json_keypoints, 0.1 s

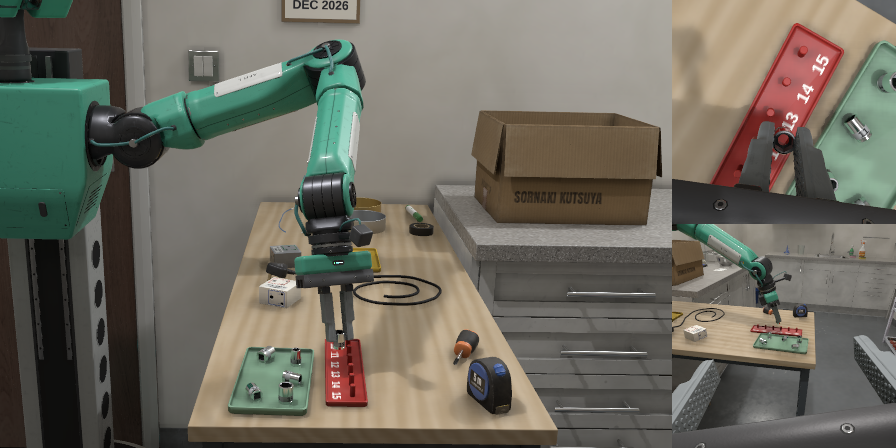R 584 -16 1146, -12 99 -7, 97 13 22, 110. L 489 636 918, 32 10 -94, 32 -95 0, 17. Camera 1561 598 1379, -97 3 -26, 2 100 2
{"right": {"points": [598.4, -134.6, 1154.3, 521.4, -24.3, 1131.3, 647.1, -7.3, 1160.0]}, "left": {"points": [451.5, 623.2, 1031.3, 495.2, 618.3, 918.1, 483.6, 653.3, 918.1]}}

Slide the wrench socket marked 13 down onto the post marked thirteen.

{"right": {"points": [598.4, -134.8, 1154.0, 521.5, -24.4, 1131.1, 647.1, -7.5, 1159.9]}, "left": {"points": [449.6, 634.9, 1024.7, 490.8, 638.2, 911.5, 484.3, 657.1, 911.5]}}
